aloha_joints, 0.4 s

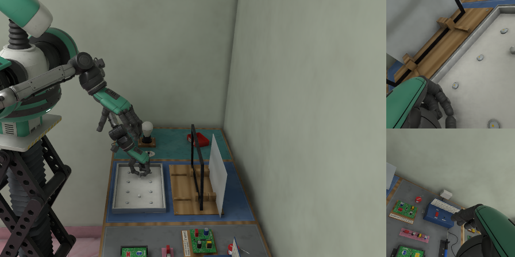R joints 108 72 -87 127 -104 82 -124, 422 -222 471, 0 0 -100, 100 0 0, 96, tips 15 -12 123, 21 106 124, 4 106 125, -13 107 122, -28 104 102. L joints 13 62 -63 107 -1 -42 78, 355 254 13, 1 0 -100, -100 0 -1, 0, tips 18 -37 105, 19 -53 107, 7 -43 72, -10 -40 64, -21 -39 58. Torso joints 421. Base. Camera 779 -1264 1015, -12 89 -43, 98 17 7
[0.219, 1.076, -1.096, 1.867, -0.016, -0.739, 1.366, 0.00, 0.018, -0.037, 0.105, 0.019, -0.053, 0.107, 0.007, -0.043, 0.072, -0.010, -0.040, 0.064, -0.021, -0.039, 0.058, 1.891, 1.251, -1.510, 2.219, -1.806, 1.434, -2.162, 1.00, 0.015, -0.012, 0.123, 0.021, 0.106, 0.124, 0.004, 0.106, 0.125, -0.013, 0.107, 0.122, -0.028, 0.104, 0.102, 0.421, 0.000, 0.000, 0.000]

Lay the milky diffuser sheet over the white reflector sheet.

[0.239, 1.166, -1.067, 2.015, 0.075, -0.815, 1.329, 0.03, 0.018, -0.033, 0.106, 0.018, -0.060, 0.107, 0.007, -0.043, 0.074, -0.010, -0.040, 0.066, -0.021, -0.039, 0.059, 1.891, 1.252, -1.509, 2.219, -1.806, 1.435, -2.162, 1.00, 0.015, -0.012, 0.123, 0.021, 0.106, 0.124, 0.004, 0.106, 0.125, -0.013, 0.107, 0.122, -0.028, 0.104, 0.102, 0.421, 0.000, 0.000, 0.000]
